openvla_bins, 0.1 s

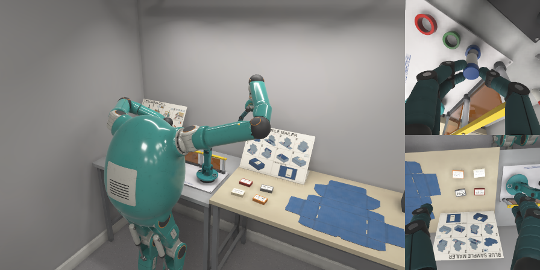R 254 -39 1451, -2 92 39, -87 -21 45, 126, tips 0 -75 146, 12 74 147, -12 74 147. L -193 135 1939, 15 92 37, -1 -37 93, 18, tips 0 18 145, 12 -17 147, -12 -18 147. Base. Camera 985, 1 -92 -40

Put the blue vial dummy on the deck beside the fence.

128 128 128 128 128 128 255 128 128 128 128 128 128 128 128 128 128 128 128 128 128 128 6 128 128 128 128 128 128 128 128 128 128 128 128
